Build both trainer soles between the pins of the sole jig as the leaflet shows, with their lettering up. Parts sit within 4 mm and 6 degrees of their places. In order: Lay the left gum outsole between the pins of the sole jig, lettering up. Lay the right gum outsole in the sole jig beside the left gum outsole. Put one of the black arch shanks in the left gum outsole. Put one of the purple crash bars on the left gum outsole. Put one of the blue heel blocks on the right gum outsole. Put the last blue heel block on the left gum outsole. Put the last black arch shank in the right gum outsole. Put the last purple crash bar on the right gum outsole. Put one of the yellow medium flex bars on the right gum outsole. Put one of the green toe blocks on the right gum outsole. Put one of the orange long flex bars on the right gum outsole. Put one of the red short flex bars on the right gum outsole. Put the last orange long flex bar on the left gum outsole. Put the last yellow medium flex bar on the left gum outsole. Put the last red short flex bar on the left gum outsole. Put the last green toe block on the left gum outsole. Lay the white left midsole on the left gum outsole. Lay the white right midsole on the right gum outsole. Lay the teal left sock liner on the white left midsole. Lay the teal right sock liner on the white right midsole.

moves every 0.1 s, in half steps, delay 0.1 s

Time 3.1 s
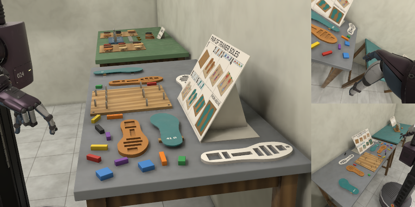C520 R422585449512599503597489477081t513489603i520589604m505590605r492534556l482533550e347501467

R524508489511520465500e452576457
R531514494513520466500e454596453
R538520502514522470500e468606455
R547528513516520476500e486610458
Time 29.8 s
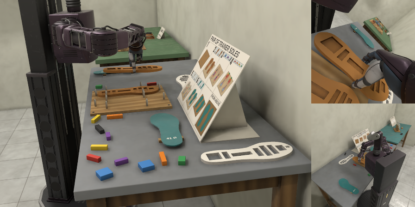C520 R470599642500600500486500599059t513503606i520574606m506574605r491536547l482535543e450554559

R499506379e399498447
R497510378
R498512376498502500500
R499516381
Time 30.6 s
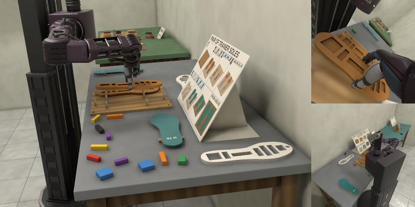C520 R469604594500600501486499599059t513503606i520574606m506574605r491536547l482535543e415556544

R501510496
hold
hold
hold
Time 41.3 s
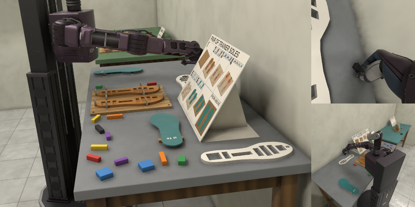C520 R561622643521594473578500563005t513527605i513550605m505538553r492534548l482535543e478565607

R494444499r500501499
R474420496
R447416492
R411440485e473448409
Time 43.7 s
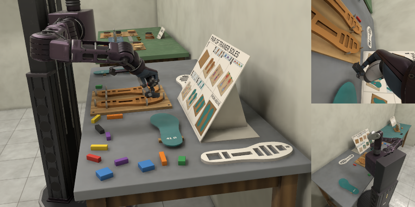C520 R491604566532594487539499592005t513527605i513550605m505538553r492535547l482535543e406552543

hold
hold
B499496500
B497489501
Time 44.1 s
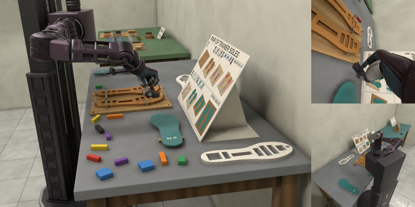C520 R491604566532594487538500592005t513527605i513550605m505538553r492535547l482535543e406552543

B495481501
B493474501
B492468501
B490461502
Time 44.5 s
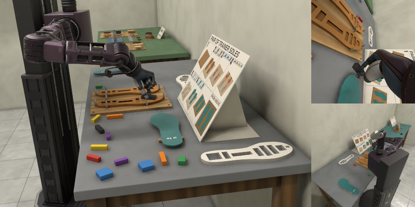C520 R487604558532594487538500592005t513527605i513550605m505538553r492535547l482535543e403552536

B489456502
B487451502
B486447503
B486444503
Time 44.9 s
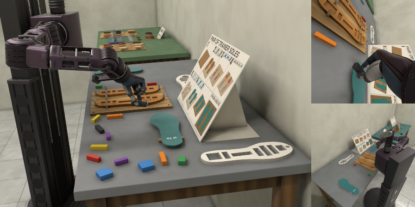C520 R479604540532594487538500593005t513527605i513550605m505538553r492535547l482535543e395552519

B485441503
R500500502 B485441502
B485440503
B485441503
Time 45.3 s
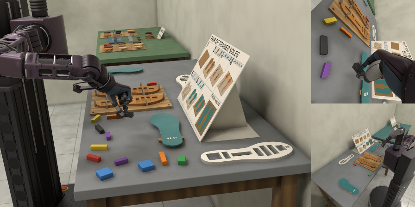C520 R468604517532594487537500593005t513527605i513550605m505538553r492535547l482535543e384552496

B485442503
B486444502
B487448502
B488453502
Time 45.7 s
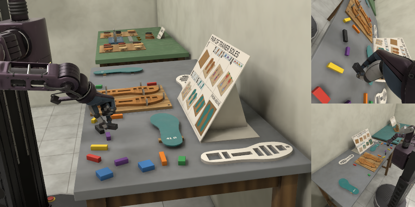C520 R457604494532594488536500593005t513527605i513550605m505538553r492535547l482535543e374552472

B489458502
B490464502
B492471502
B494478501
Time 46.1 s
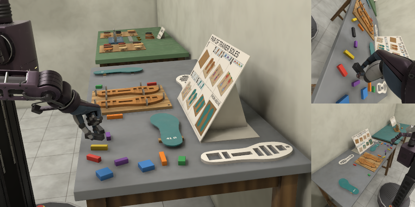C520 R450604479532594488535500594005t513527605i513550605m505538553r492535547l482535543e367552455

B496485500
B498492500
hold
hold
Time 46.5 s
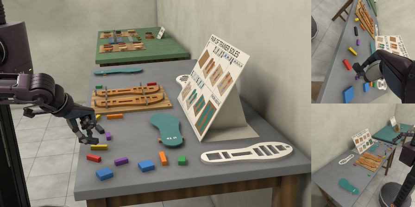C520 R448604474532594488535500594005t513527605i513550605m505538553r492535547l482535543e364552448

hold
hold
R499500504
R501498524500498500500
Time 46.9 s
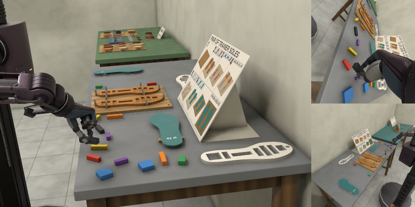C520 R448604474532594488535500594005t513527605i513550605m505538553r492535547l482535543e364552448

R503496551500496500500
R505494579500492500500
R507492604500490502500
R507492618500490502500
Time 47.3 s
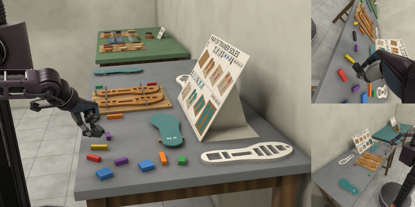C520 R449603486532594489531500595005t513527605i513550605m505538553r492535547l482535543e367551448

R508492622502488502500e565486513
R507492622502488500500e574480521
R506492624502488500500e581476528
R506492624500488502500e590484537
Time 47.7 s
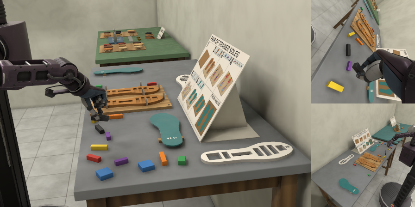C520 R451602512532594492523500597005t513527605i513550605m505538553r492535547l482535543e381548451

R507494622500490502500e592488546
R507494622502490502500e591488554
R507494620502488500500e590486566
R507496622502488500500
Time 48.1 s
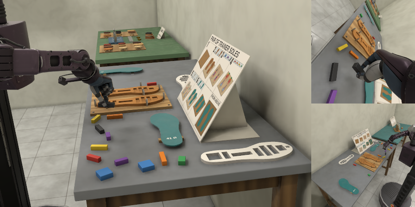C520 R453601539531595495515500599005t513527605i513550605m505538553r492535547l482535543e401545461

R507498622502490502500
R507504622502490502500
R507508622500488500500
R505508620500488500500e562504600
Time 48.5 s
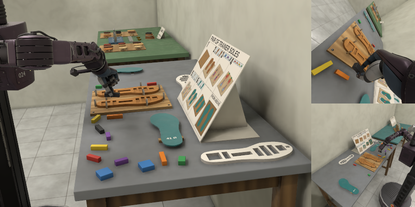C520 R454601565530595498507500600005t513527605i513550605m505538553r492535547l482535543e420544479

R505508620500488500500e553504605
R507508620502488500500e543510605
R507508620502490500500e535514608
R507508620500490500500e526516611
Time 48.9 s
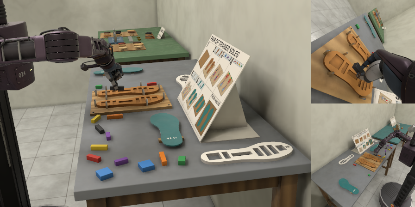C520 R456603591529596501498500600005t513527605i513550605m505538553r492535547l482535543e432545501

R509508621500488500500e518536612
R509510619502488500500
R508512610502490500500e497580603
R504520583500492500500e490574579
